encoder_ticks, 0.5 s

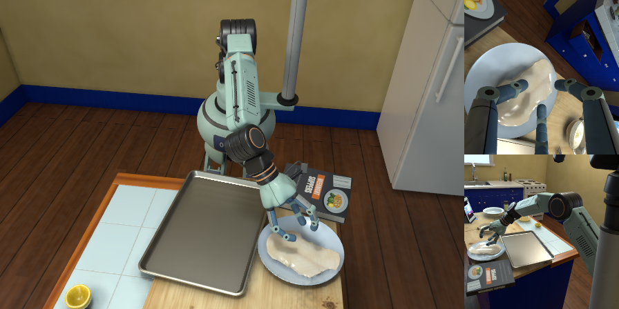R joints -10 37 71 46 47 -23, 651 256 1012, 28 61 -74, 94 -3 33, 50, tips 0 -34 147, 28 16 147, -28 16 147. Torso joints 244. Camera 1304 168 1744, -78 -10 -62, -14 99 1
1934,2468,2853,2574,2581,1787,50,0,-34,147,28,16,147,-28,16,147,244

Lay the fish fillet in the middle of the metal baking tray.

1913,2499,2810,2507,2567,1869,81,0,-46,147,40,23,147,-40,23,147,244
